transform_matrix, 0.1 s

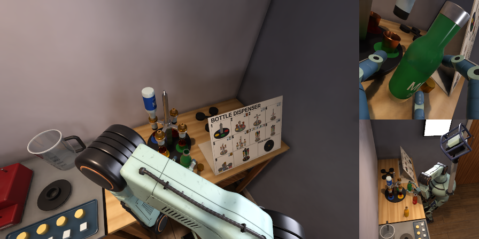R 316 27 66, 60 -78 -16, -79 -61 1, 93, tips 0 -65 147, 42 24 147, -43 25 147. Base. Camera 45 179 712, 63 -26 -73, -39 -92 0
matrix: 0.101 -0.793 0.601 0.316 -0.119 -0.610 -0.784 0.027 0.988 0.008 -0.156 0.066; gripper: 0.093; thumb: 0.000 -0.065 0.147; index: 0.042 0.024 0.147; middle: -0.043 0.025 0.147
base: 0.000 0.000 0.000

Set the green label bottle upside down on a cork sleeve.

matrix: 0.101 -0.792 0.602 0.316 -0.119 -0.610 -0.783 0.027 0.988 0.007 -0.155 0.066; gripper: 0.070; thumb: 0.000 -0.044 0.147; index: 0.033 0.019 0.147; middle: -0.034 0.020 0.147
